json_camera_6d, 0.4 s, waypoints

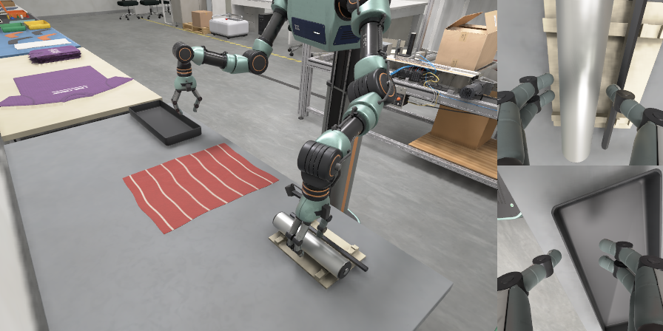R -260 -238 1333, -2 85 52, -92 18 -34, 46, tips 0 -32 146, 12 31 147, -12 31 147. L 149 186 775, 1 84 54, 79 -34 51, 64, tips 0 41 146, 12 -40 147, -12 -40 147. Base. Camera 620, -1 -84 -54
{"right": {"position": [-0.260, -0.238, 1.333], "rotation": [0.383, 0.491, -0.783, -0.924, 0.181, -0.338], "gripper": 0.046, "thumb": [0.000, -0.032, 0.146], "index": [0.012, 0.031, 0.147], "middle": [-0.012, 0.031, 0.147]}, "left": {"position": [0.149, 0.186, 0.775], "rotation": [-0.615, -0.419, 0.668, 0.789, -0.340, 0.512], "gripper": 0.064, "thumb": [0.000, 0.041, 0.146], "index": [0.012, -0.040, 0.147], "middle": [-0.012, -0.040, 0.147]}, "base": [0.000, 0.000, 0.000]}

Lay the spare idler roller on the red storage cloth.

{"right": {"position": [-0.260, -0.238, 1.333], "rotation": [0.383, 0.490, -0.783, -0.923, 0.181, -0.338], "gripper": 0.046, "thumb": [0.000, -0.032, 0.146], "index": [0.012, 0.031, 0.147], "middle": [-0.012, 0.031, 0.147]}, "left": {"position": [0.150, 0.189, 0.776], "rotation": [-0.615, -0.417, 0.670, 0.789, -0.338, 0.514], "gripper": 0.058, "thumb": [0.000, 0.036, 0.146], "index": [0.012, -0.035, 0.147], "middle": [-0.012, -0.035, 0.147]}, "base": [0.000, 0.000, 0.000]}
